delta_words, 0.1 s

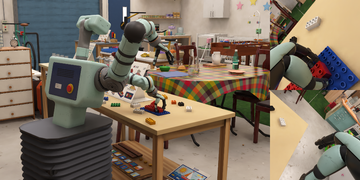R 146 222 1703, 0 100 0, 91 0 40, 81, tips 13 -10 103, 18 89 104, 3 90 105. L 158 541 1948, 1 100 1, -83 1 -56, 31, tips 13 -13 104, 20 -56 105, 3 -56 105. Base. Camera 563, 0 21 98, 100 0 0

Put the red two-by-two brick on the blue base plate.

R right 0 tipaway 0t500500500i500500500 L right 1 up 1 tipaway 0 open 22t500511500i500482500m500486500 B500500500
